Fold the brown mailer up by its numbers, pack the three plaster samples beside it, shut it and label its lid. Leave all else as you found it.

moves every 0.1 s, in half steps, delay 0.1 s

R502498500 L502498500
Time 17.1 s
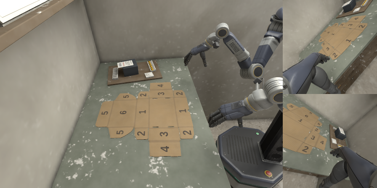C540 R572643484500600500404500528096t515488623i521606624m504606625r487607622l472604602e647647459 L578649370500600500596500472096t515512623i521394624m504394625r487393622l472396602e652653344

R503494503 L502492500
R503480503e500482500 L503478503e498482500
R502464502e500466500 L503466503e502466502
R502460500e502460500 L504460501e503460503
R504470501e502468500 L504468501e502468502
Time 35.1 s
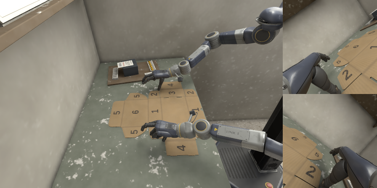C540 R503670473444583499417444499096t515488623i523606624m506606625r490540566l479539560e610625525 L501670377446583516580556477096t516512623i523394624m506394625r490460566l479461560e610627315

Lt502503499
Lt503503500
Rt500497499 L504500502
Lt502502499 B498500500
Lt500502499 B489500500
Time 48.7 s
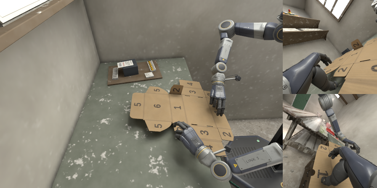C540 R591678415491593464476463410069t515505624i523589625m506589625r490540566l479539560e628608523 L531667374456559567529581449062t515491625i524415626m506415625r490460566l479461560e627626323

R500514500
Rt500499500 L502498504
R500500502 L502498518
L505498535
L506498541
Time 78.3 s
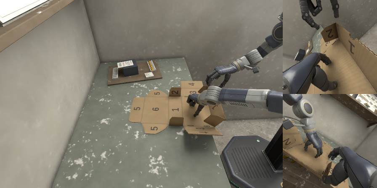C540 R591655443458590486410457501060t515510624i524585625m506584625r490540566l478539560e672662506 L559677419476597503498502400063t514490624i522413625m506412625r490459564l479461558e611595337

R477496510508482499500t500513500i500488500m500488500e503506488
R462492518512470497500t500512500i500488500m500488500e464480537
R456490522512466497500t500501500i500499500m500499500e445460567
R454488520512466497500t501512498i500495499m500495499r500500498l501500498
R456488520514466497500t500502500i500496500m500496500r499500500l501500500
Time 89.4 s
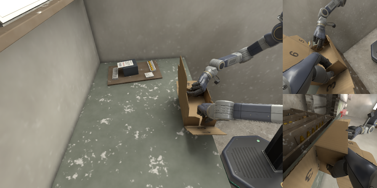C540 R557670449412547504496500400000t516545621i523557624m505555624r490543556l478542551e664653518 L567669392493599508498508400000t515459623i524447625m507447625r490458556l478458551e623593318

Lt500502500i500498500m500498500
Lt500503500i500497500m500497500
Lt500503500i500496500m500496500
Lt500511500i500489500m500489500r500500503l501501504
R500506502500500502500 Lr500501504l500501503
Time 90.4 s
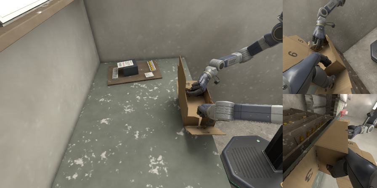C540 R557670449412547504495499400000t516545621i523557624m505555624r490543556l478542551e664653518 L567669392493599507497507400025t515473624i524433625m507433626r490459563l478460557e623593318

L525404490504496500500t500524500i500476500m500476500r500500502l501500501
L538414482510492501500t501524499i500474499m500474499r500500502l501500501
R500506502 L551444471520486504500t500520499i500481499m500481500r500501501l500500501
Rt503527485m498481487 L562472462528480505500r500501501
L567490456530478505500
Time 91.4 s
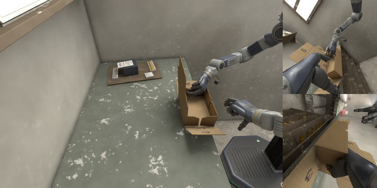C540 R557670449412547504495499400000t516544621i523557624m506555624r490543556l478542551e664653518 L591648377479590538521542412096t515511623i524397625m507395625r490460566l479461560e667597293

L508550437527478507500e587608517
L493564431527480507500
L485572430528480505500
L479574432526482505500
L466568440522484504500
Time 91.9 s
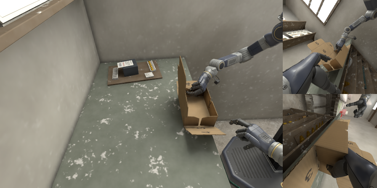C540 R557670449412547504495499400000t516544621i523557624m506555624r490543556l478542551e664653518 L591662360465576555534565432096t515511623i524397625m507395625r490460566l479461560e688624298

L450560453518486504500
L436546478510490501500
L432530497
L455512506
Ri498486494m498480486
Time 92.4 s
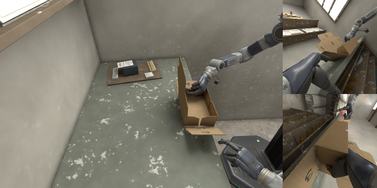C540 R557670449412547504495499400000t516544621i523557624m506555624r490543556l478542551e664653518 L577676350457567561539575446096t515511623i524397625m507395625r490460566l479461560e678638305

hold
L504498500
hold
hold
L494476521500510500500
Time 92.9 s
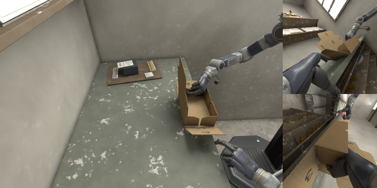C540 R557670449412547504495499400000t516544621i523557624m506555624r490543556l478542551e664653518 L575677350457567560539574446096t515511623i524397625m507395625r490460566l479461560e676638305

L490454543500518500500
L487444551500522500500
L487444551500522500500t500497501i500502500m500503500
L487450555498526500500t500492502m500503501r500500499
L486458559494530499500t500485503i500504501m500507501r500500498l500500498
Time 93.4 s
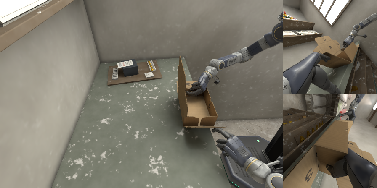C540 R557670449412547504495499400000t516544621i523557624m506555624r490543556l478542551e664653518 L572666360467567566530574440096t515510624i524399626m507396625r490460566l479461560e667632303

L484466565492532497500t501473503i499507502m499512501r500500497l501500497
L483472567492534497500t502461499i499515502m499519500r500500497
L483478571492534499500t502462495i499516501m500519499r500500497l501499497
L485484571494532499500t501478494i500512499m500512498r500500497
L492494558498526500500t499524499i502495496m500498500r500500502l500500502
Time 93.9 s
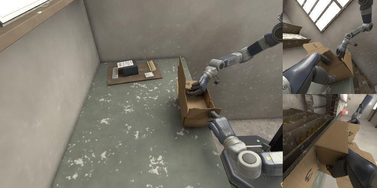C540 R557670449412547504495499400000t516544621i523557624m506555624r490543556l478542551e664653518 L568658377489572569511569429035t516468625i522418629m506417626r490460562l479461556e646623306

L498502544502518500500t498538501i502484495m500487500l500500502
L500506536504512500500t499532501i502481495
L503506534502510500500t500504500i501495498m500504500r500500502l500500502
Rt501526486m498480486 L503506532498510502500t500497500i500499499m500505500
L501506528494506501500i500502500m500504501
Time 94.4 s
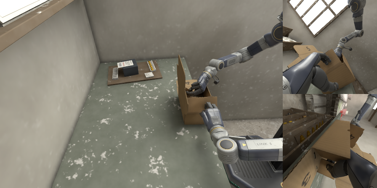C540 R557670450412547504495499400000t517544621i523557624m506554624r490543556l478542551e664653518 L567658389502571570499570429068t515495625i525409623m506413625r490460565l479460558e634622314

L500508520486502503500i499503502
L501506514478500502500i499504502
L501506512476498504500i499504502m500498501
L501506512476498504500
L499504510478498504500m500497501
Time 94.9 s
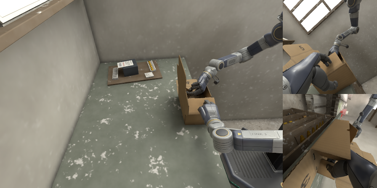C540 R557670450412547504495499400000t516544622i523557624m506554624r490543556l478542551e664653518 L567659394502580560495560420059t515491625i524414625m506418625r491460566l479461559e630617315

L499504510478498504500t500497500i500504500m500502501
L499506510476498504500t500496500i500504500m500502500
L499506510473498505500t500499500i501500500m500501500
L499506508473498507500t500490499i500504500m499506499r500499499l500500499
L499508506473498509500t501480497i499509499m499511498r500500497l500500497
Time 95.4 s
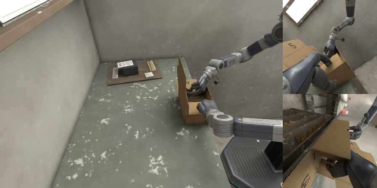C540 R557670450412547504495499400000t516544621i523557624m506554624r490543556l478542551e664653518 L566661396498591540495540409054t515488625i524418626m507419625r491460566l479461559e627608315

L498508504471496511500t502474495i499514498m499514497
L498508504471496511500t500502501i500499500m500499501r500500502l500500502
L498510502473498511500t499506502i501500500m500498501r499500502l500500502
Rm498480485 L496512502475498512500t498513502i501500501m500498502
L496514500479498512500t499506500r500500501l500500501
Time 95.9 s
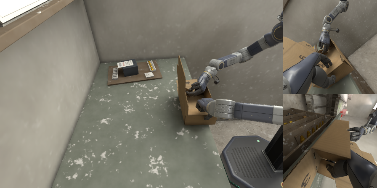C540 R557670450412548504495499400000t516544621i523557624m506554624r490543556l478542551e664653518 L565663396488598516494515401036t516475624i524423625m506424625r490460565l479461559e624595317

L496512500483500514500t500503500i500504500m500502501
L496512498482500514500i499504500
L496512496484500515500t500496500i499502500m500501500
L496512496487500513500t500496500i499501500
L496514496491500513500t500496500m500500499
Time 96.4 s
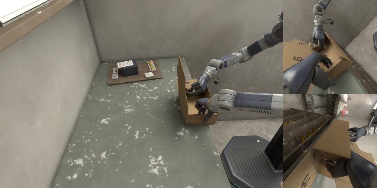C540 R557670450412548504495499400000t516544621i523557624m506554624r490543556l478542551e664653518 L563666396476597499494498400040t515480624i524424626m506426626r490460566l478461560e622587320

L495512493495500514500t500501500m500502499
L495510493497500512500t500495499i500505499m500505499r500500499l501500499
L495510493499500510500r500500498l501500498
L497510494501500510500i500505499
L497508492505500507500t500497500i499504500m500503500r500499498l500500498
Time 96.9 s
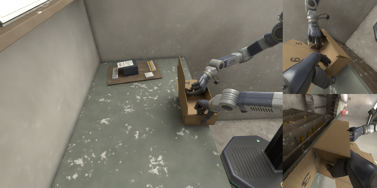C540 R557670450412548504495499400000t516544621i523557624m506554624r490543556l478542551e664653518 L561669395465594495494492400031t515474623i524426625m506429625r490460565l479461559e622585321

L497504488512500501500i499504500
Rt500525487m498479484 Lt501496500i500505500m500504500
Lt501495499i500506499m500505499r500500499
Lt501494498i500507499m500506498l500500499
Lt500494498i499507499m500507498r500500498
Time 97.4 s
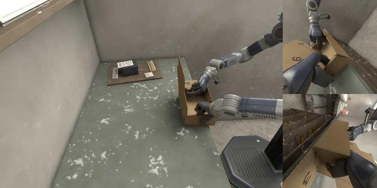C540 R557670449412548504495499400000t516544622i523557624m506554624r490543556l478542551e664653518 L561670394463593500494498400024t516469623i524429625m506431625r490459563l479461557e624589317

Lt500495499i499507499
Lt500495499i499507499m500506499
L499500494t500493498i499507498m500507498l500499499
L499500492506500501500t501492498i499508498m500508498
L499500490516500500500t501490497i499509498
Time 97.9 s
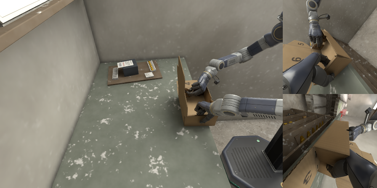C540 R557670450412548504495499400000t516544622i523557624m506554624r490543556l478542551e664653518 L561670394463593500494498400017t516465622i523431625m506434625r490459561l478460556e624589317

L499500488524498498500m499509497r499499499
L499500486526498499500t501488496i499510498m499510496
L499498488524500498500t501488496i499511498m499511496
L499496490522500498500t502487495i499511497m499512495r500500499l501500499
Rt501526486i498487495 L499496492520498500500t502486495i499512497m499513495
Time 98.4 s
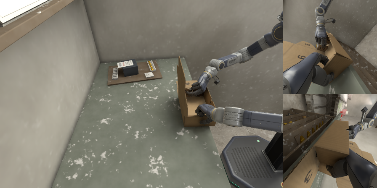C540 R557670449412548504495499400000t516544622i523556624m506554624r490543556l478542551e664653517 L561669393464591518494517402015t515463622i523432625m506433625r490458560l478460555e631604311

L499496492520498500500t502485495i499513497m500514495
L499496492520500500500t503484494i498513496m500515494
L499496492518500500500
L499494494518498500500t503483493i498513496m499516493r500499499l500500499
L499494494518498498500
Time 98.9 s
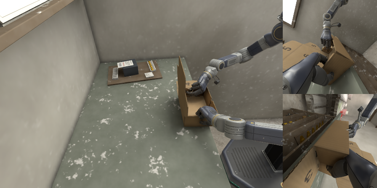C540 R557670449412548504495499400000t516544622i523556624m506554624r490543556l478542551e664653517 L561669393464587533494533406012t515461622i523434625m507434626r490459560l479460554e636615309

L501496494516500500500t504482493i498513496m498517492
L501496494516500500500
L499494494516498500500t504481492i498513496m499518492r500500499
L499496494516498500500
L500496496506500501500t505481491i499513495m499519491r500500499l500499499
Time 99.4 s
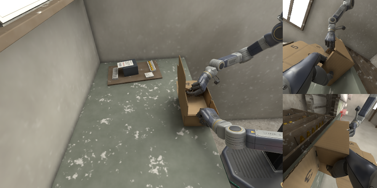C540 R557670449412548504495499400000t516544622i523556624m506554624r490543556l478542551e664653517 L560669392465582545495546411008t515459621i523437625m506435625r490458559l478460553e640623310

L500496500486500501500
L502496504472500501500t505479490m499519490r500499499
L501498506466500503500t505476488i498514495m499521489
L501498506466500503500t505475487i498514495l500500499
L501498508466498501500t506473486i498514495m500520490r500500499
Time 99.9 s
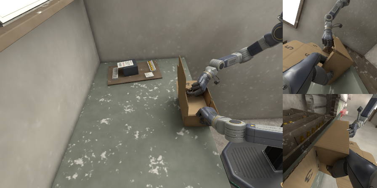C540 R557670449412548504495499400000t516544622i523556624m506554624r490543556l478542551e664653517 L560669392464588532494532405004t515458621i523440624m505439624r490457557l478459552e636614309

L502500504474498501500t507472484
Lt507470483
hold
L500498500500498500500
hold
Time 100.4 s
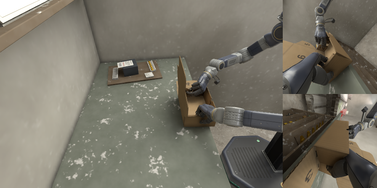C540 R557670449412548504495500400000t516543622i523556624m506554624r490543556l478542551e664653517 L561669392464592515494514401003t515459622i523441624m500441624r490457557l478459551e630601311

hold
L500500502496498504500
L502502502491498505500
L502504504487498507500
L501506506487498507500t505469483i498513495m505518490r500499499
